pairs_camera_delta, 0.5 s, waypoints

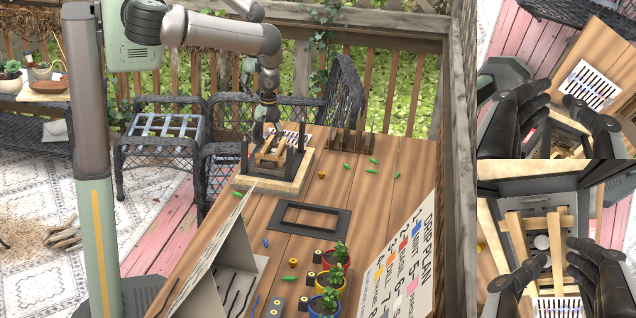R 101 -64 2211, -1 88 47, -96 -15 25, 25, tips 0 -22 145, 23 21 147, 0 20 147, -23 20 147. L 63 -271 2460, 0 89 46, 98 -8 17, 15, tips 0 17 145, 23 -16 147, 0 -16 147, -23 -16 147. Base. Camera 1113, 2 -88 -47

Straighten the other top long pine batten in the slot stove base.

R: position x=-1 y=+11 z=+5 rotation rx=-0.1 ry=+0.0 rz=+0.1 grip=-25 thumb thumb_x=+0 thumb_y=+13 thumb_z=-3 index index_x=+0 index_y=-8 index_z=-1 middle middle_x=+0 middle_y=-8 middle_z=-1 ring ring_x=+0 ring_y=-10 ring_z=-2 | L: position x=+1 y=+0 z=-2 grip=+1 thumb thumb_x=+0 thumb_y=+1 thumb_z=+0 index index_x=+0 index_y=-1 index_z=+0 middle middle_x=+0 middle_y=+0 middle_z=+0 ring ring_x=+0 ring_y=-1 ring_z=+0 | base forward=+0 left=+0 turn_left=+0.0
